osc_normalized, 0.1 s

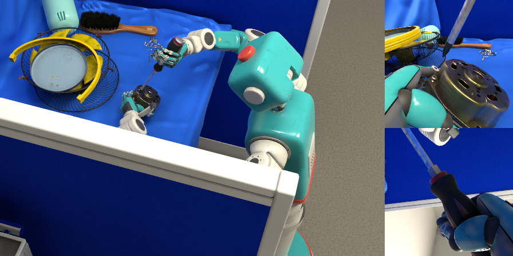R 411 -75 234, 82 37 44, -37 92 -9, 0, tips 10 32 78, 14 32 80, 3 25 76, -8 31 78, -19 32 71. L 445 -55 44, -27 -72 -63, -86 48 -18, 63, tips 10 17 77, 14 -71 81, 3 -72 82, -8 -70 80, -18 -65 69. Camera 67 981 1457, 12 -57 -81, -96 -27 4

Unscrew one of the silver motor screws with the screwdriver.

[0.015, 0.016, 0.001, -0.035, -0.003, 0.007, 0.99, 0.000, 0.000, 0.000, 0.000, 0.000, 0.000, 0.000, 0.000, 0.000, 0.000, 0.000, 0.000, 0.000, 0.000, 0.000, 0.013, 0.002, -0.001, -0.004, 0.001, -0.047, -1.00, 0.000, 0.000, 0.000, 0.000, 0.000, 0.000, 0.000, 0.000, 0.000, 0.000, 0.000, 0.000, 0.000, 0.000, 0.000]
